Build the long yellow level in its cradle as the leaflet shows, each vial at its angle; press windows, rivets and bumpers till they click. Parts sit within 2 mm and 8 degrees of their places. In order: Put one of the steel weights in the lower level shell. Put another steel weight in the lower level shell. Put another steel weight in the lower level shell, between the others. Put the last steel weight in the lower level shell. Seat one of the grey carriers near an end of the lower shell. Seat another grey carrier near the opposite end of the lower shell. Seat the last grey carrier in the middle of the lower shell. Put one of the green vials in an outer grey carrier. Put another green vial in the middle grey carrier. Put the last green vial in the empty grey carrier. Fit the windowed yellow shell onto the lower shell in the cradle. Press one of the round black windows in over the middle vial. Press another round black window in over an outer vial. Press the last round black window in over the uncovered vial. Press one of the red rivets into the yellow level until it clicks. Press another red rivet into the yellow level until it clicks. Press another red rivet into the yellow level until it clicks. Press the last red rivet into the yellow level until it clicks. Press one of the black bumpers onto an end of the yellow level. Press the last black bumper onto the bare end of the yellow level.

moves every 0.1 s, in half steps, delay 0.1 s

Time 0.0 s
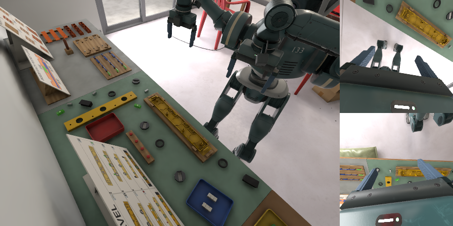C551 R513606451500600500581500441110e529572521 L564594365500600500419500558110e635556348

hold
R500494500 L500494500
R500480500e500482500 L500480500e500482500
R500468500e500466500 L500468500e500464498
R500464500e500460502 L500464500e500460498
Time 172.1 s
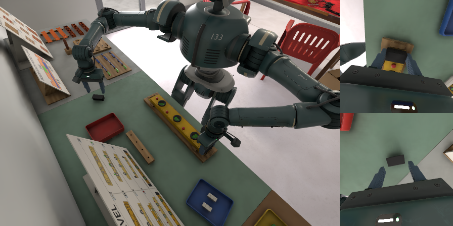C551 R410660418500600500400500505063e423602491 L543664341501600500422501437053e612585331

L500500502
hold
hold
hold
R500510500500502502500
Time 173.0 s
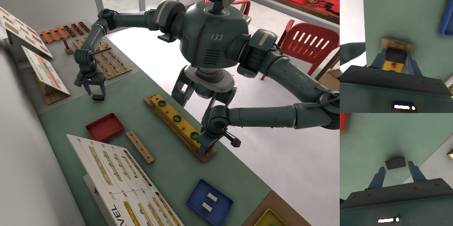C551 R410666418499600500400499506063e423603491 L543664341501600500422501437053e613585331

R500518500
R500508500
R500504500
hold
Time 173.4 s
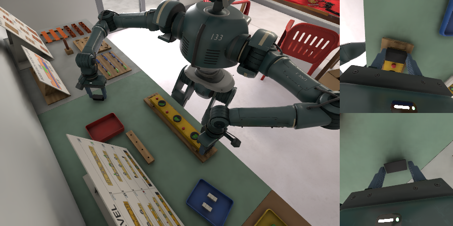C551 R410669418499600500400499506063e423604491 L543664341501600500422501437053e613585331

R500500500500500500482 L498500500500500498510
L498500500500500498505
hold
L500500500
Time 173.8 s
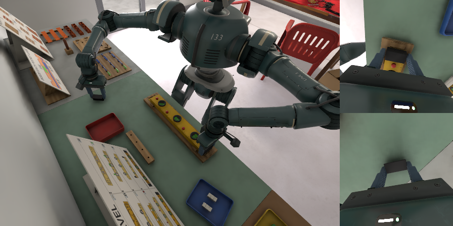C551 R410669418499600500400499506052e423604491 L543664341502600500422501437058e612585330

hold
hold
R500490500500500500492 L500490500
R500480500 L500480500
R498468500 L500468500
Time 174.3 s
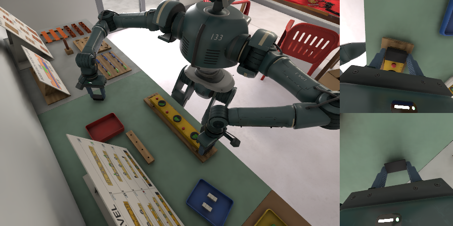C551 R410667418499600500400499506052e423604491 L543663341502600500422501437058e612584331

R502458500 L502458500
R524450501502490500500 L508450498500500502500e522478509
R552448501502480500500 L512450499
R582458498500474500500 L510458499500500502500
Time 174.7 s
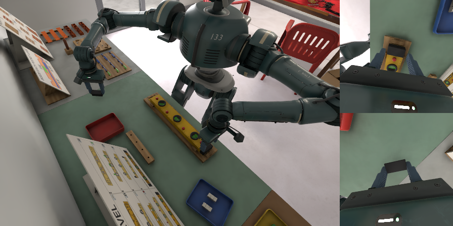C551 R414658418499600500400499501051e423600492 L544653341501600500422500437058e616580332

R604476499500470498500 L508472498
R610490500500468498500 L504486500
R616496500500466498500
R618498500500468498500 L500500500
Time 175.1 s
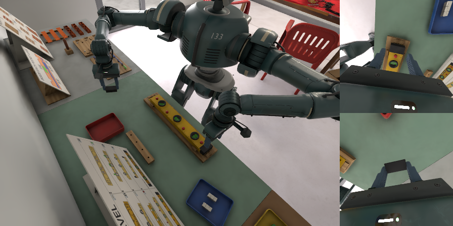C551 R436653417499600500403499478051e422601490 L545648341500600500422500437058e619579333

R616500498500468498500
R614502498502468498500e491510435
R612504500502468498500e494514426
R606508500500470498500
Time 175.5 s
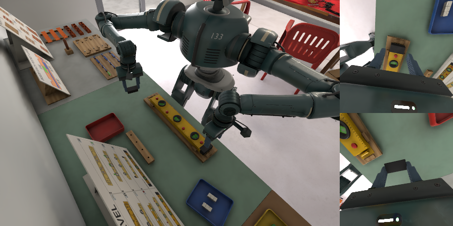C551 R462653417500600501411500454051e421604476 L545648341500600500422500437058e618579333

R594512501500474498500
R568518500500480498500
R540520498500488500500
R518512499
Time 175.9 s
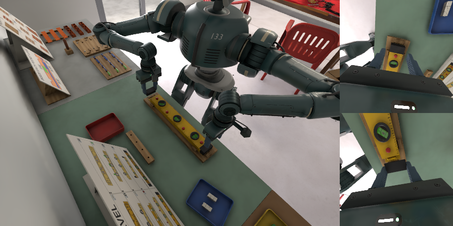C551 R480656416500600501421500439051e423610463 L545648341500600500422500437058e618579333

R504504500
hold
hold
hold
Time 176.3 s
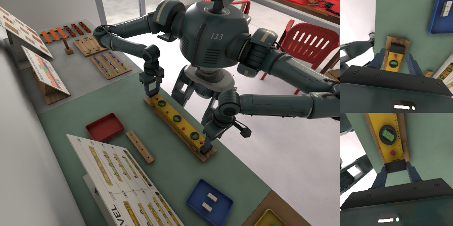C551 R481657416500600501421500438051e423610462 L545648341500600500422500437058e618579333

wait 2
R502504500498500498500
R502510502496500498500
R502514502
R502516500
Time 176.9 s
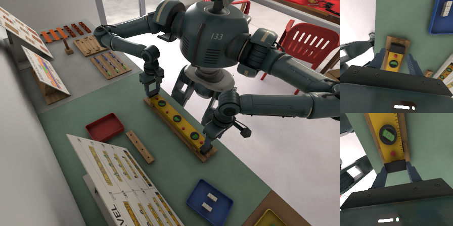C551 R481659417501600499421500438052e423611464 L545648341500600500422500437058e618579333

R500516498
R500514498
R500512500
R500512500
